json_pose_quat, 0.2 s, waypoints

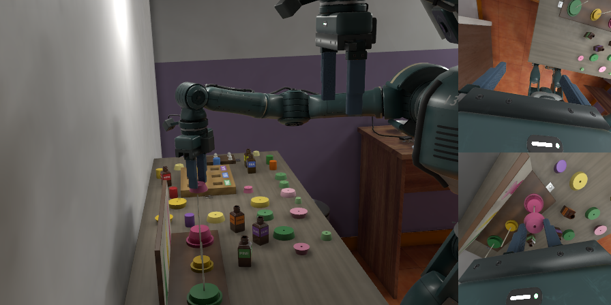R 608 -204 175, -1 0 -100, -50 -87 0, 35. L 395 223 435, 0 0 -100, 0 -100 0, 110. Base. Camera 612 898 554, -7 -96 -27, -100 9 -4
{"right": {"position": [0.608, -0.204, 0.175], "rotation": [0.000, -0.966, 0.259, 0.007], "gripper": 0.035}, "left": {"position": [0.395, 0.223, 0.435], "rotation": [0.000, -1.000, 0.000, 0.000], "gripper": 0.110}, "base": [0.000, 0.000, 0.000]}

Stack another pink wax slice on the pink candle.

{"right": {"position": [0.608, -0.203, 0.175], "rotation": [0.002, -0.966, 0.259, 0.007]}, "left": {"position": [0.394, 0.222, 0.435]}}
